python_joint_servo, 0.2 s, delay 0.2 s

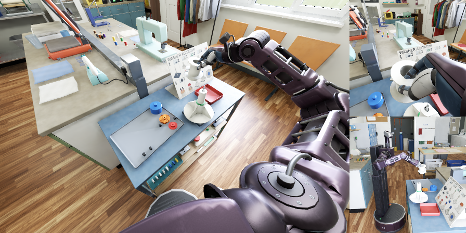R joints 61 79 -43 107 81 -53 64, 528 -302 1168, 30 61 -73, 92 -38 6, 5, tips 13 27 104, 13 52 105, 5 38 53, -9 35 47, -18 35 43. Torso joints 706. Base. Head -22 51. Camera 121 -32 1421, 58 -23 -78, -37 -93 0
arm.servo_j([1.068, 1.376, -0.747, 1.875, 1.419, -0.934, 1.118])
arm.gripper.move(0.005)
arm.move_thumb(0.013, 0.027, 0.104)
arm.move_index(0.013, 0.052, 0.105)
arm.move_middle(0.005, 0.038, 0.053)
arm.move_ring(-0.009, 0.035, 0.047)
arm.move_little(-0.018, 0.035, 0.043)
torso.move(0.706)
base.move(0.000, 0.000, 0.000)
head.move(-0.376, 0.898)

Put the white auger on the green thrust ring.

arm.servo_j([0.842, 1.615, -0.844, 1.852, 1.522, -0.532, 1.058])
arm.gripper.move(0.000)
arm.move_thumb(0.016, 0.054, 0.092)
arm.move_index(0.019, 0.024, 0.091)
